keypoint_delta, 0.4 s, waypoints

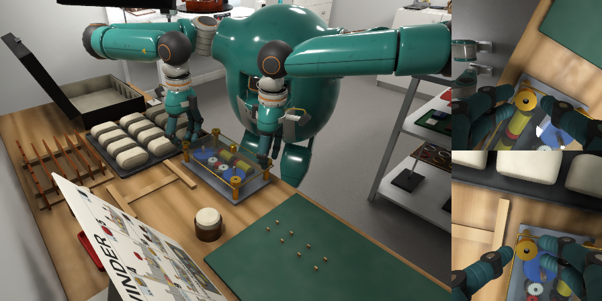R -109 409 643, 1 100 1, 56 -1 83, 27, tips 0 -23 145, 12 21 146, -12 21 146. L 97 411 565, 1 100 1, -40 1 -92, 28, tips 0 24 145, 12 -21 146, -12 -22 147. Base. Camera 1291, 0 57 82, 100 1 0

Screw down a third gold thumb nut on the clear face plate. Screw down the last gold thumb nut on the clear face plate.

R500504501534499501464500496t500506500i500495500m500494500 L500503500535500510465500490t500494500i500506500m500506500 B500500500
